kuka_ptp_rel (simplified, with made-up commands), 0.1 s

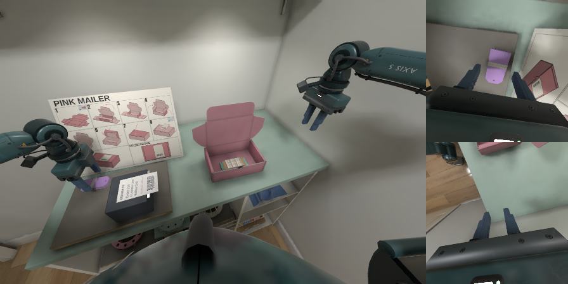R joints 115 58 -113 85 -77 90 -77, 499 -374 201, 0 0 -100, 98 19 0, 30. L joints 76 74 -86 101 -96 82 -55, 424 405 55, -1 1 -100, 99 13 -1, 69. Torso joints 361. Base. Camera 112 -6 494, 73 -5 -68, -7 -100 0

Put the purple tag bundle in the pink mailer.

L: PTP_REL {A1 -0.66, A2 -0.25, A3 -0.26, A4 -0.30, A5 -0.38, A6 -0.85, A7 0.05}
